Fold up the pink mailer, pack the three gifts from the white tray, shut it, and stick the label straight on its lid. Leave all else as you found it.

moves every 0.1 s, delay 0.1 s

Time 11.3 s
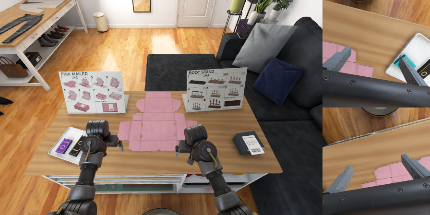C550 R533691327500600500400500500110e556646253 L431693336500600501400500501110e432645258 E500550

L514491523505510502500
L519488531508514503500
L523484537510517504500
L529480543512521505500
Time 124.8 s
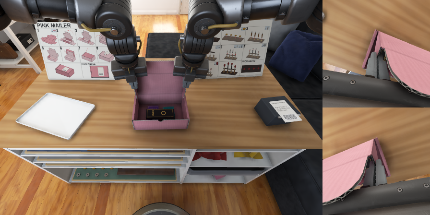C550 R522604361500595531599505486002e577518323 L472604360499595531598495518002e418517322 E500550

R501518486523499500500e488505504 L500517486523501501500e520499502
R502519487522497498500e471499503 L499518487523503503500e536496502
R503519488521494496500e456499503 L497518489521506505500e548503503
R504518490519492493500e443500501 L496518490519508508500e561504502
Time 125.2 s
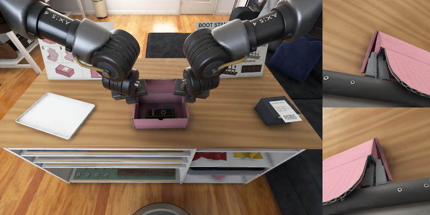C550 R523611355499579561599508492002e567518324 L471611354498579561599492512002e431517324 E500550

R505516492517491491516e438506500 L496516492517509510500e572504497
R503510495510493493500e458507499 L497509495510506507500e552503495
L499503498e520502497
L500500500500500500500e501499499
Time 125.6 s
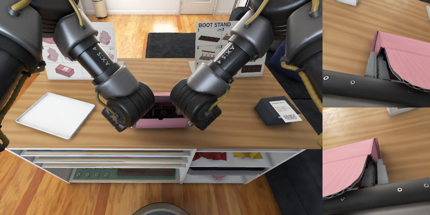C550 R524616352498566575600499503014e550520324 L470616351498566575600501501002e450518322 E500550

R500499500
R500494495e491488494
R501489489e482479489
R500486486499500500500e483477487
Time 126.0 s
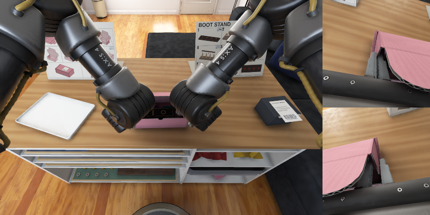C550 R524615351498566575600499503018e549518323 L470616351498566575600502501002e450518322 E500550

R500486486
R503490491498500500500
R509493496498500500493
R526492501495500499500
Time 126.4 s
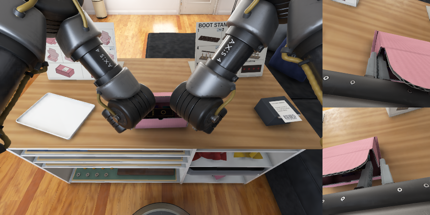C550 R525610346498567574600499503018e546510319 L470616351498566575600502501002e451518322 E500550

R540488505491500498489
R534479511482501499500
R514471514475501501495
R489465514471501502500
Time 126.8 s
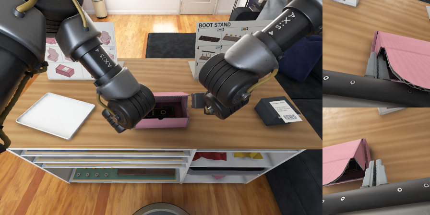C550 R537604349501580560600498502000e582503314 L470616351498566575600502501002e450518322 E500550

R470466510473500501500e498482488
R455475502481500500500
R448486495489500500500
R446493492494500500500
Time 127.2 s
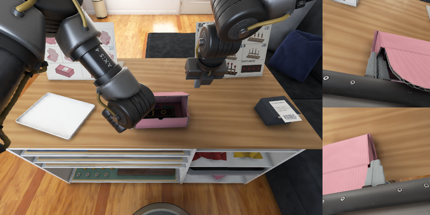C550 R527592353499594534600500502000e579498311 L470616351498566575600501501002e451518322 E500550

R448495492496500500500
R453500489497500500500
R462507486498500500500e464502500
R475513485499500500500e475504501
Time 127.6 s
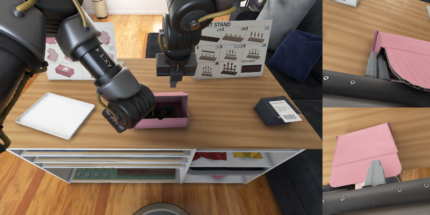C550 R504591348500596526600500502000e557498313 L470616351498566575600502501002e451518322 E500550

R486514486 L500500500500500500516
R494510491
hold
R500501499
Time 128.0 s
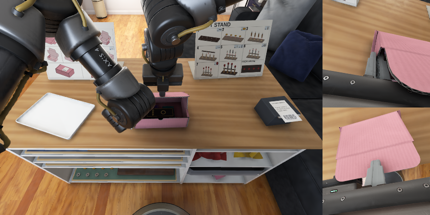C550 R498595344500597526600500502000e553500314 L470616351498566575600502501018e450518322 E500550

L500499499
L500494494
L501489489
L501486486499500500500
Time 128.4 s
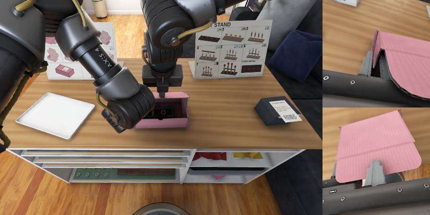C550 R499595343499597526600500502000e553500314 L470615349498566575600501501018e452516321 E500550

L500486486e509479489
L497490491498500500500e507480488
L492493495498500500496e496483492
L475494499495499499500e461486500
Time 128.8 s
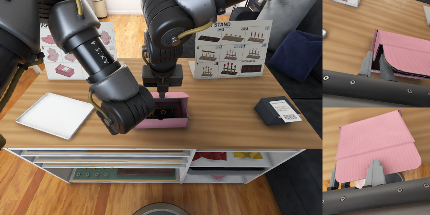C550 R499595344499597526600500502000e553500314 L470610345498567574600501501018e455510318 E500550

L461494503492497498503e425488504
L463497506489490493500e410498505
L474501507486483488518e416508501
L485504508484478485500e433509497
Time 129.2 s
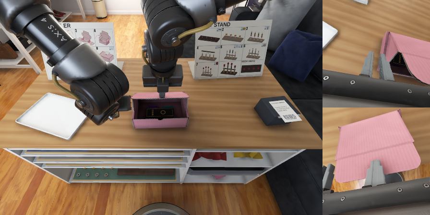C550 R499595344499597526600500502000e553500314 L458608346497574567600497507021e431506318 E500550

L491504509483475483512e448508494
L494506510482474482500e458510494
L494506509483474482500e465512495
L496504506489483488500e479508497
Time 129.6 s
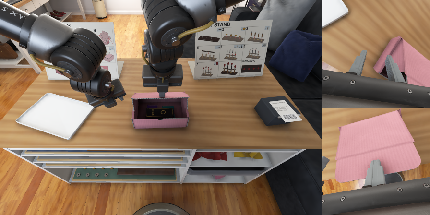C550 R498595344499597526600500502000e553500314 L452610350497589545588481543044e407510317 E500550

hold
L501500500
hold
hold
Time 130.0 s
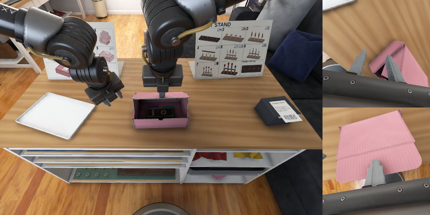C550 R499595344499597526600500502000e553500314 L452611351501593536578477558044e402512316 E500550

hold
hold
R499500500 L500500499
L500500499
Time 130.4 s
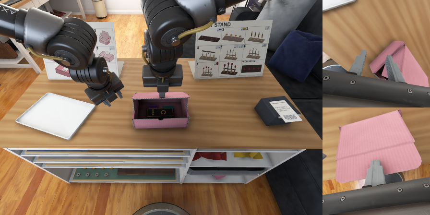C550 R499595344500597526600500502000e553500314 L452611351500593536578477558044e402512316 E500550

hold
hold
L500504504493488492512
L501508508485477484523
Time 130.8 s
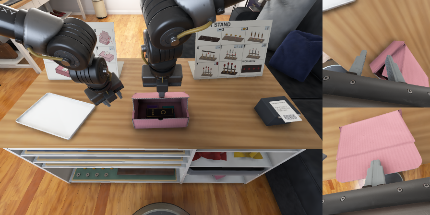C550 R498595344499597526600500502000e553500314 L452611351501593536578477559044e401513316 E500550

L503511511481471480500
L507513511482472481515
L514515510482471481500
L521516510482471481511
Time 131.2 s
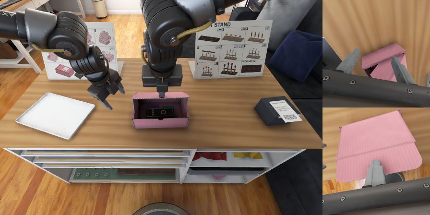C550 R498595344500597526600500502000e553500314 L453616355514598516546479586079e395521317 E500550

L524518510482471480500e494534507
L523518509483473482500
L514511505489483488500
hold
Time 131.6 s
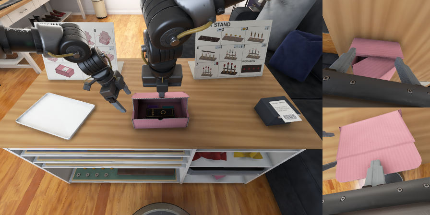C550 R498595344499597526600500502000e553500314 L462623359537593501503497600090e392535320 E500550

L501499500
hold
hold
hold
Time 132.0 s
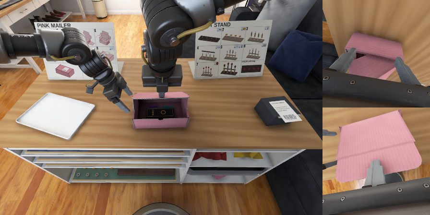C550 R498595344499597526600500502000e552500314 L463624360541591500498501600090e391538320 E500550

hold
hold
L501499499
hold
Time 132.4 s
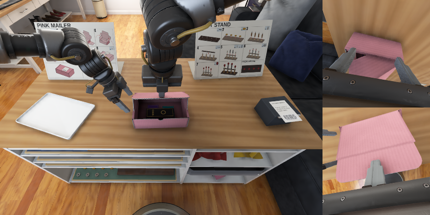C550 R498595344499597526600500502000e553500314 L463624359541591500498500600090e391537320 E500550

L501500500
hold
hold
L506506500
L512512500501499500500
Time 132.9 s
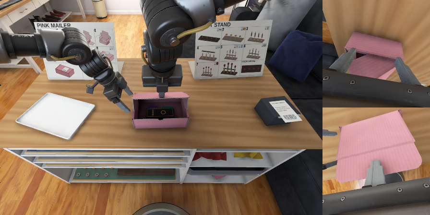C550 R498595344499597526600500502000e553500314 L464624360541591500498500600090e391538320 E500550

L511517500
R500503499 L505517500
R500512492 L501512500
R501524485 L500511500500500501500
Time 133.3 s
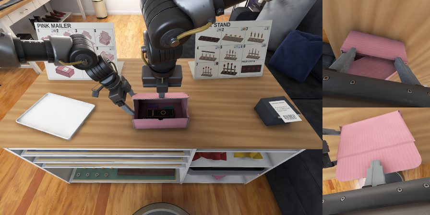C550 R498597343499597526600500502000e552501316 L467628361542591501497500600090e394542322 E500550

R501531484
R501532485
R501533487
R501534489
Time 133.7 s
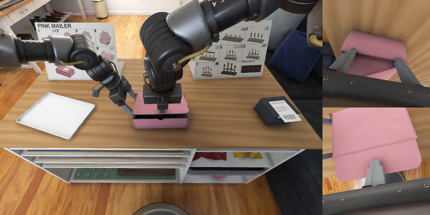C550 R499610336499596526600500502000e550509319 L467628360542591501497500600090e394541322 E500550

R501534491e490520508
R501534493
R500532496
R501532497
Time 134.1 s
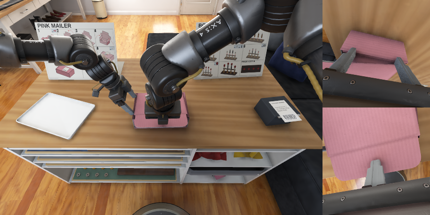C550 R499623332499597526600500502000e546518323 L467628360542591501497500600090e394541322 E500550

R504527496
R507522495
R510520496
R512521500
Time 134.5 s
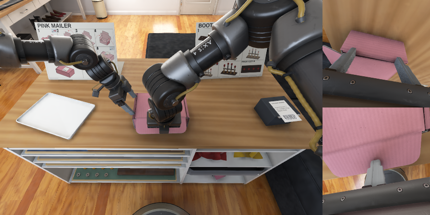C550 R500631331499596527600500502000e545524325 L467628360542591501497500600090e394541322 E500550

R514521504
R514518507
R512517504e507510504
R510518501e502510503
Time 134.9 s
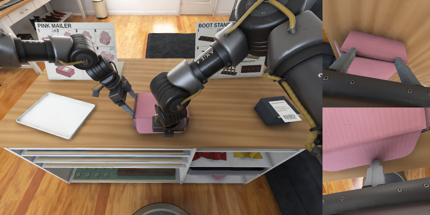C550 R504638331499596526600501503000e548529327 L467628361542591501497500600090e394541323 E500550

R508520501499500499500
R505520503
R502514505
hold
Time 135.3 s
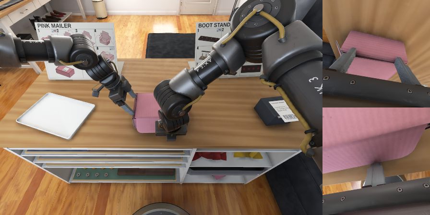C550 R506645331499597526600500503000e548535328 L467628360542591501497500600090e394541322 E500550

hold
hold
R500492505498500500500
R500484508496500500500
R499478510494500500500
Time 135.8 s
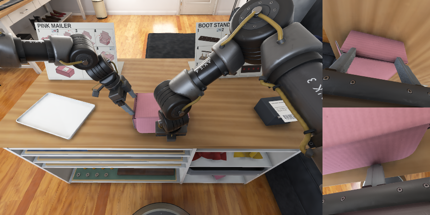C550 R506644331499597525600500503000e549534328 L467628360542591501497500600090e394541322 E500550

R499478510493500500500
R499478511493500500500
R499479511492500500500
R499479512493500500500
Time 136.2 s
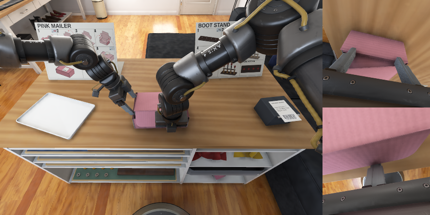C550 R506636333500599515600500503000e553528328 L467628361541591501497500600090e394541322 E500550

R499479512494500500500
R499483514495500500500
R499488517
R499494519e499495498
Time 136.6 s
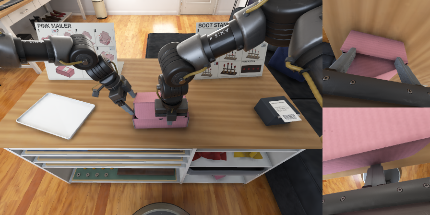C550 R506627338500600506600500503000e556523326 L467628361541591501497500600090e394541323 E500550

R499498520e498497499
R499503514
R499507508
R499510504
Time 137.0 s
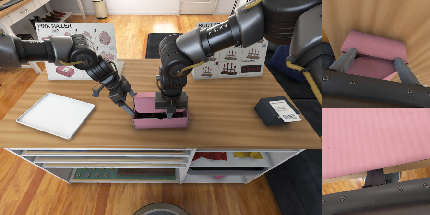C550 R506627343500600506600500503000e556523326 L467628360541591501497500600090e394541322 E500550

R500511503
hold
R500509502499500500500
hold
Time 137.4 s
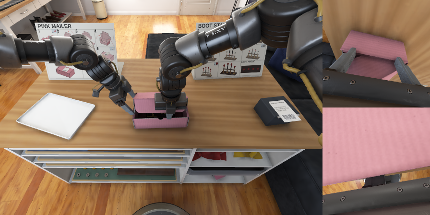C550 R506628344500600506600500503000e555524327 L467628361541591501497500600090e394542323 E500550

hold
L497498499500500501488
L494484498500499502465
L495469498500499502500
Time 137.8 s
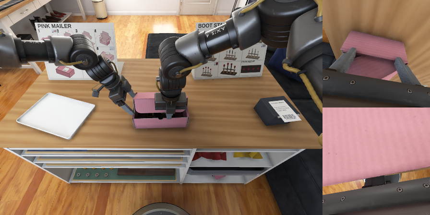C550 R506628343500600506600500503000e555524327 L467628360541591501497500600090e393541322 E500550

L497461498500500503460e501469494
L498461497500500504465
L501464498500500504460
L511473502499500503472
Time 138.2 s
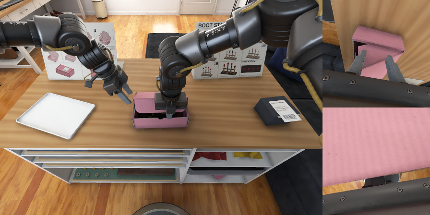C550 R506628343500600505600500503000e555524327 L465613358537593502496499600039e393530320 E500550

L523483505499500502476
L531499505
L532511503
L521519497
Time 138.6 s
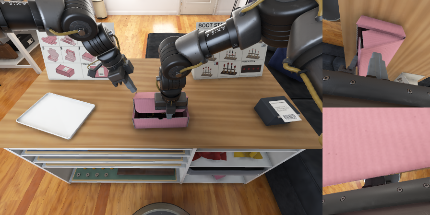C550 R506628343500600505600500503000e555524327 L473605359534594502496500600000e400525321 E500550

L508519492500500500500e505508504
L501520489
L500522488
L500524490
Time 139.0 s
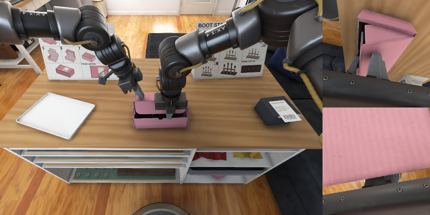C550 R506628343500600505600500503000e555524327 L479612356534594502496499600000e404528324 E500550

R501507501 L500522492
R503501497 L500515495
R508492492 L500512496
R520480488501500500500 L500514494
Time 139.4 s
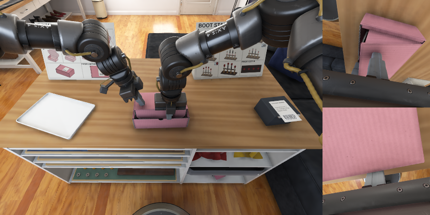C550 R506628342500600505600500503000e556524326 L479618353535594503496499600000e403533324 E500550

R532471485503500500500 L500514493
R541471491505500501500e541471487 L500516491
R546474500506499500500 L500515493
R549476506506499500500 L500515496
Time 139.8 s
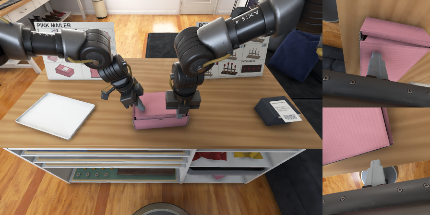C550 R518618337500600509600500503000e568514322 L479624350534594502496500600000e402536324 E500550

R545478507506499500500 L500514497
R529486504 L500510497
R511495501
hold
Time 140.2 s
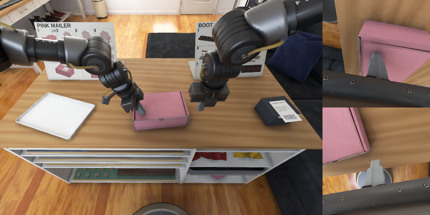C550 R535609340499598518600500504000e586507316 L478628349534594503496499600000e401539325 E500550

hold
hold
hold
hold
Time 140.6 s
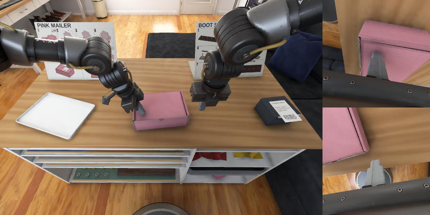C550 R535609340499599517600500504000e586507316 L479628349535594503496499600000e402539325 E500550

R500501502
hold
hold
hold
R522500499501503507510 L500494498e501491499
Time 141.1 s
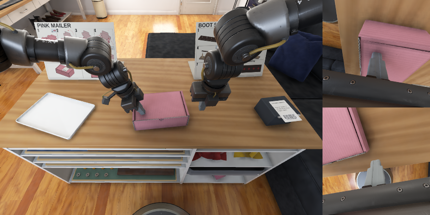C550 R535610340499599517600500504000e586507316 L479628349535594503496499600000e402539325 E500550

R544499497503506513508 L499481498499501501510
R558499495503507517500 L500471501501506502506
R559500493503507517503e596536452 L499470501502513503509
R556500494503507517500e589542442 L494477502503520504500
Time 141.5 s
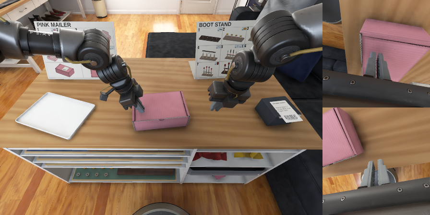C550 R550609338486597520599514498006e611512307 L478621348533594501499499600007e402533323 E500550

R553500495503507516506e576544435 L490485504504523505510
R554499496503507516500 L490490504504526505500
R556500495503507516503 L491491504504527505505
R557500495503507517500 L491491503504527505500
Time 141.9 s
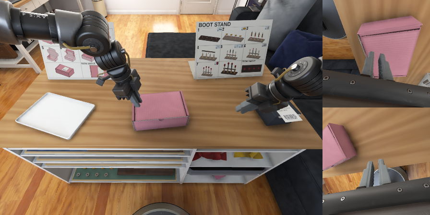C550 R573609336466590527592538490012e643530281 L475614349527596496531495595012e406525322 E500550

R556500495503507517503 L491492504505527506505
R554499495503507516500 L490493504505527506500e516481497
R555499495503507516500 L490493504505527506504e516480496
R555500496504507516500 L490492503504527505500e514482496
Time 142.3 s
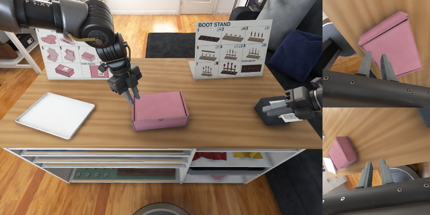C550 R596609334448578535579559483018e656547253 L471610351517598494565493575022e411518322 E500550

R557500496503507517506 L490492504504527505505
R557500495503507517500 L490492504505527506500
R555499495503507516503 L491493504505527506505
R555500495503507516500 L490492504505527505500
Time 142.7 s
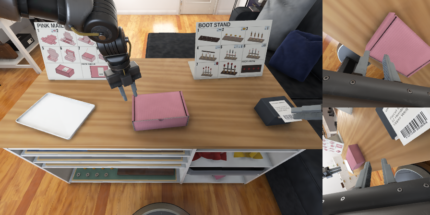C550 R619609332435562544560577480024e657556238 L467608352507600496589495544031e417511320 E500550

R554500496503507516500 L491493504504525505500e504493497
R545502498503506515500 L494495502503515503500e501499499
R536505499503505513500 L498499501501506502500e500501500
R529507499504504512500
